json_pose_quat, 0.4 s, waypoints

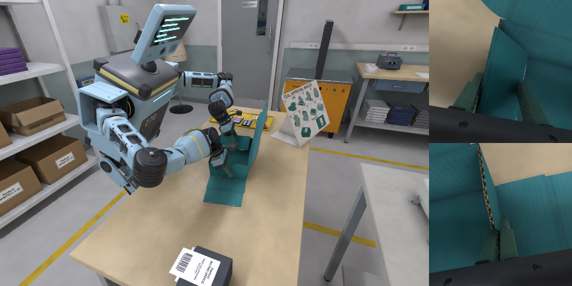R 524 -125 25, 47 4 -88, 9 -100 0, 3. L 504 102 61, 49 2 -87, 9 -99 3, 52. Base. Camera 690 -885 650, -26 82 -51, 96 29 -2
{"right": {"position": [0.524, -0.125, 0.025], "rotation": [0.011, -0.969, -0.045, -0.242], "gripper": 0.003}, "left": {"position": [0.504, 0.102, 0.061], "rotation": [0.003, 0.966, 0.050, 0.255], "gripper": 0.052}, "base": [0.000, 0.000, 0.000]}

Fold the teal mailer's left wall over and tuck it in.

{"right": {"position": [0.524, -0.124, 0.024], "rotation": [0.012, -0.968, -0.047, -0.246], "gripper": 0.005}, "left": {"position": [0.503, 0.110, 0.039], "rotation": [-0.021, 0.970, 0.048, 0.237], "gripper": 0.049}}
